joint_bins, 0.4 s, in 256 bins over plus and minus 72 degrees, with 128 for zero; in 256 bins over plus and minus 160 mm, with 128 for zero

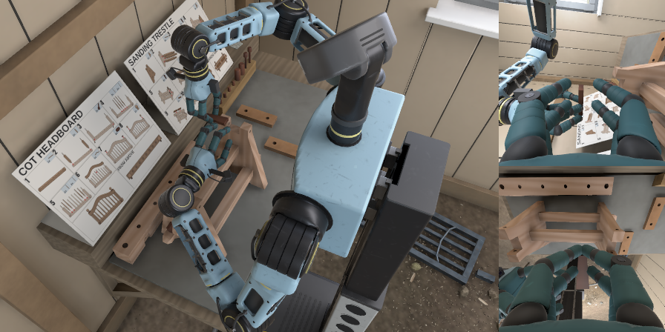R joints 99 33 -83 101 -76 102 -20, 428 -95 380, -9 0 -100, 0 -100 0, 0, tips 19 -5 130, 19 6 130, -19 15 131, -19 -13 131. L joints 5 16 -20 124 93 -65 -50, 359 -47 374, -1 -100 0, -9 0 -100, 30, tips 19 23 131, 19 -23 131, -19 -23 131, -19 23 131. Torso joints 815. Base. Camera -14 578 1201, 26 -55 -80, -91 -42 0

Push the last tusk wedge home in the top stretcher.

128 128 128 128 128 128 128 0 128 128 128 128 128 128 128 128 128 128 128 128 132 123 119 126 120 133 131 68 128 128 128 128 128 128 128 128 128 128 128 128 128 128 128 128
